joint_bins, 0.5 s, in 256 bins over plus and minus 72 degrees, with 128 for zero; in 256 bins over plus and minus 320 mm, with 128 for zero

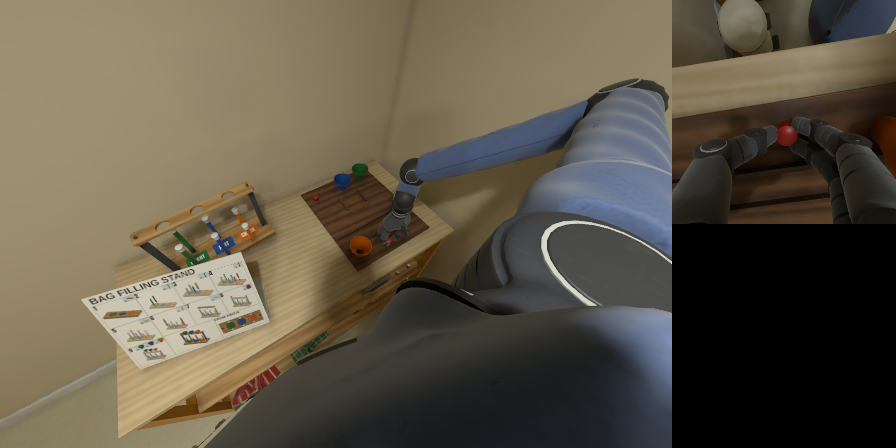R joints 87 79 -126 119 -55 -19 46, 456 -532 34, 1 0 -100, 21 98 0, 15, tips 0 -19 175, 15 19 177, -15 19 177. Torso joints 919. Base. Head -31 53. Camera 118 -49 866, 51 -31 -80, -52 -85 0

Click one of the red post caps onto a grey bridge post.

133 130 133 133 118 130 132 1 128 128 128 128 128 128 128 128 128 128 128 128 128 128 128
